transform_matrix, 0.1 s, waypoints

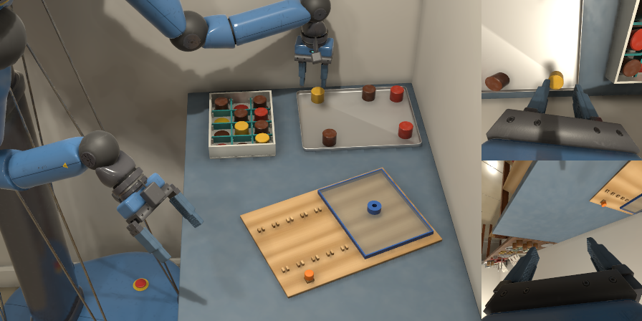R 405 -289 225, 72 -26 -64, 35 94 0, 94. L 543 445 72, 0 -1 -100, -100 -4 0, 45. Base. Camera 798 -1248 1358, -20 71 -68, 97 23 -4
right matrix: -0.604 0.346 0.718 0.405 0.223 0.938 -0.265 -0.289 -0.765 0.000 -0.644 0.225; gripper: 0.094
left matrix: 0.037 -0.999 -0.004 0.543 -0.999 -0.037 -0.006 0.445 0.006 0.004 -1.000 0.072; gripper: 0.045
base: 0.000 0.000 0.000

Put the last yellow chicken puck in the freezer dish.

right matrix: -0.608 0.339 0.718 0.405 0.218 0.941 -0.260 -0.289 -0.764 -0.001 -0.646 0.225
left matrix: 0.003 -1.000 0.003 0.554 -1.000 -0.003 -0.003 0.452 0.003 -0.003 -1.000 0.061
